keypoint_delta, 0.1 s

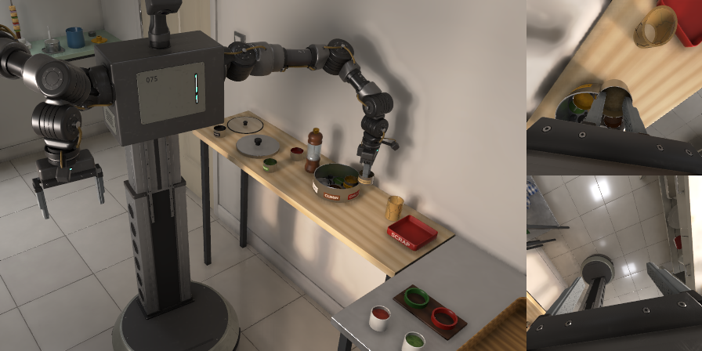R -397 708 950, 0 100 0, -86 0 -51, 110. L 427 1057 1667, 0 100 0, -37 0 -93, 31. Base. Camera 1185, 2 54 84, 100 -4 0

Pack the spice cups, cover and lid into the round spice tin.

R500500500 L459497538498500495501501503 B500500500
